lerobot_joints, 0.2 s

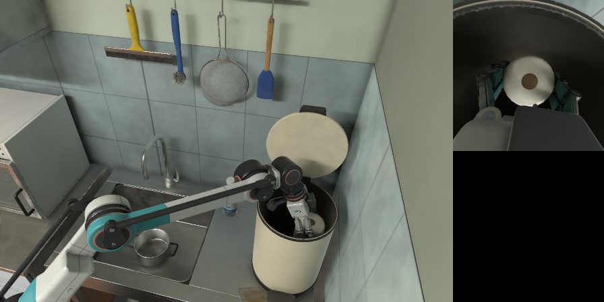R joints 23 45 91 -15 70 38, 804 -396 255, 22 -35 -91, -86 -52 -1, 89. Torso joints 13. Camera 153 -650 1130, 55 53 -65, 70 -72 0
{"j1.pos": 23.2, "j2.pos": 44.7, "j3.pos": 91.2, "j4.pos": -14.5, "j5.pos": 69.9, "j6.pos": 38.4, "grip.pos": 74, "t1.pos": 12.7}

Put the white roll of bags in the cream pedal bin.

{"j1.pos": 23.2, "j2.pos": 45.3, "j3.pos": 96.4, "j4.pos": -14.4, "j5.pos": 70.2, "j6.pos": 38.3, "grip.pos": 69, "t1.pos": 12.8}
